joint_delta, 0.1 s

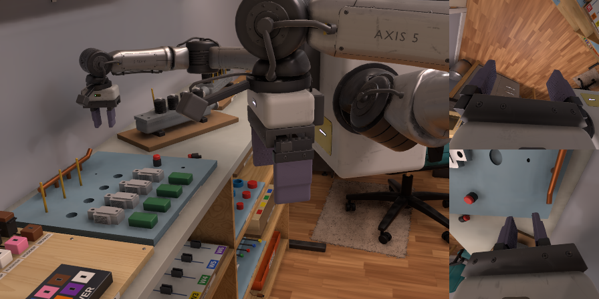R joints 80 58 -75 84 -96 96 -53, 568 -427 1050, 0 0 -100, 98 -21 0, 30. L joints 31 114 -9 127 120 -95 30, 283 440 1239, 0 0 -100, 0 -100 0, 94. Torso joints 526. Base. Camera 417 944 1476, -13 -92 -37, -99 16 -5

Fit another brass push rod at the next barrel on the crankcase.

R509438483474494492535500 L500500501499501500500500 B500500500
